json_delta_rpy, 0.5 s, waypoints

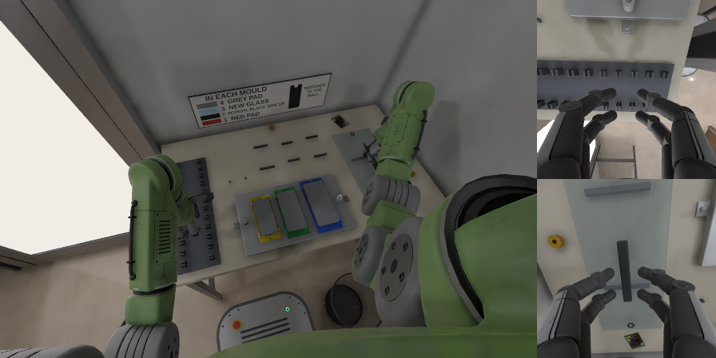R 498 -528 78, 0 -2 -100, 6 100 -2, 32, tips 18 -24 146, 18 24 147, -18 24 147, -18 -24 147. L 400 131 100, 0 0 -100, -100 0 0, 28, tips 18 22 147, 18 -22 146, -18 -22 146, -18 22 146. Base. Head -15 58. Camera 101 -21 744, 51 -14 -85, -26 -97 0

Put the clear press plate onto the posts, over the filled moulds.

{"right": {"position": {"x": 2.6, "y": -3.2, "z": -2.7}, "rotation": {"roll": 1.2, "pitch": -0.3, "yaw": 3.5}, "grip": 0.26, "thumb": {"thumb_x": 0.0, "thumb_y": -0.1, "thumb_z": 0.0}, "index": {"index_x": 0.0, "index_y": 0.5, "index_z": 0.0}, "middle": {"middle_x": 0.0, "middle_y": 0.1, "middle_z": 0.0}, "ring": {"ring_x": 0.0, "ring_y": -0.1, "ring_z": -0.1}}, "left": {"position": {"x": -0.8, "y": 1.0, "z": -0.2}, "thumb": {"thumb_x": 0.0, "thumb_y": -0.6, "thumb_z": 0.0}, "index": {"index_x": 0.0, "index_y": -0.5, "index_z": 0.4}, "middle": {"middle_x": 0.0, "middle_y": -0.1, "middle_z": -0.1}, "ring": {"ring_x": 0.0, "ring_y": 0.2, "ring_z": 0.0}}, "base": {"forward": 0.1, "left": -0.1, "turn_left": 0.0}}
